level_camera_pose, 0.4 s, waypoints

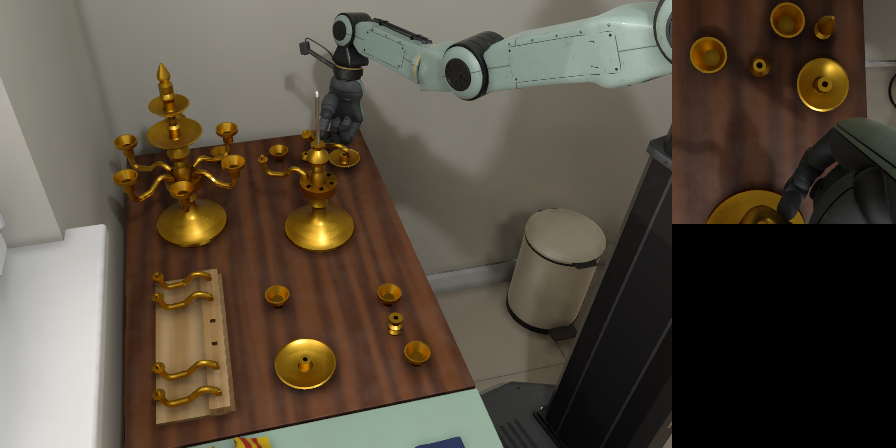R -25 860 1185, -36 59 -73, 29 81 51, 0, tips 23 42 129, 26 66 131, 8 54 75, -13 52 68. Base. Camera 1009, 0 68 74, 100 0 0
R494715546464559427529581551000t500500500i500500500m500500500r500500500 B500500500

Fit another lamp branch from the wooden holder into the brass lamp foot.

R492713545444547432537588530000t501510495i500490494
